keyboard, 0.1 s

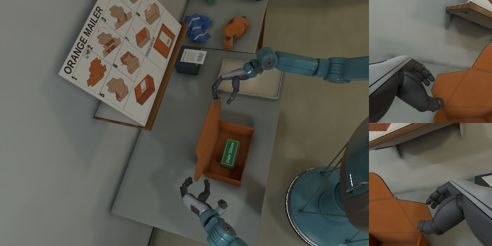R -25 951 536, -41 53 -74, -87 2 49, 42, tips 15 18 124, 21 75 125, 4 75 125. L -134 969 212, 12 53 84, 99 -2 -13, 42, tips 15 -18 125, 21 -75 125, 4 -75 125. Base. Camera 1906, -17 89 41, 98 18 0

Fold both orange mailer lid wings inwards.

R> a4 f4 s5 x7 index 0 -1 0 middle 0 -2 0 L> f4 w6 x9 thumb 0 -1 0 index 0 2 0 middle 0 2 0
